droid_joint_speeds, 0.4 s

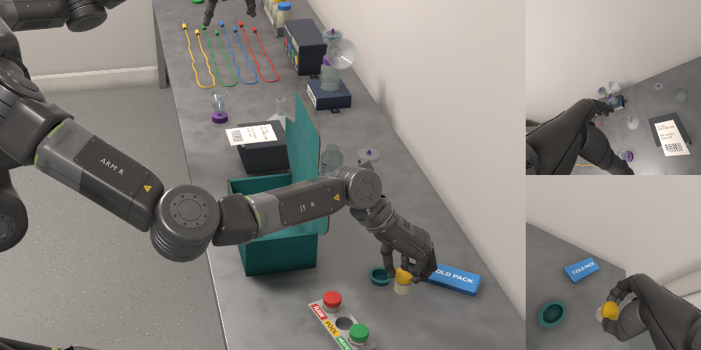R joints 49 49 -42 57 36 -58 42, 585 -550 100, 0 -1 -100, 79 -61 1, 26, tips 16 25 124, 24 66 125, 6 66 126, -10 40 61, -21 40 55. L joints 73 19 -42 83 36 -99 37, 603 129 355, 0 0 -100, -100 0 0, 96, tips 15 12 123, 24 -105 124, 6 -106 125, -10 -40 66, -21 -39 60. Torso joints 372. Base. Camera -165 -1276 1009, 43 70 -57, 85 -52 0

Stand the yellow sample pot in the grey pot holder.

[-0.68, 0.79, 0.09, 1.00, 0.61, 0.33, -0.24, 0.88, 0.000, 0.000, 0.000, 0.000, 0.000, 0.000, 0.000, 0.000, 0.000, 0.000, 0.001, -0.006, -0.001, 0.003, -0.005, 0.00, 0.00, 0.00, -0.01, 0.00, 0.01, -0.01, 0.00, 0.000, 0.000, 0.000, 0.000, 0.000, 0.000, 0.000, 0.000, 0.000, 0.000, 0.000, 0.000, 0.000, 0.000, 0.000, 0.001, 0.000, 0.000, 0.000]
